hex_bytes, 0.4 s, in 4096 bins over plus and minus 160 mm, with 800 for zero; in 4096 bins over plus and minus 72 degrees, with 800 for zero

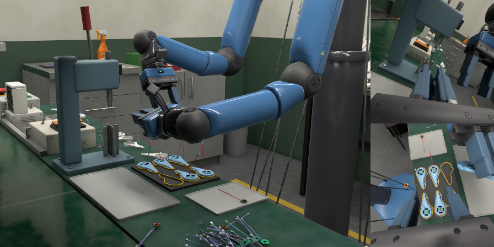R -45 250 1189, 32 81 -49, -83 -1 -56, 52. L -115 250 1099, -60 9 80, 75 -31 59, 16. Base. Camera 426, 0 24 97, 100 -1 0

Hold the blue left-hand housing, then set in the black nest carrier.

95C7297A07E0B0D81A7289EEC206A1727AAB8BAE58800800800
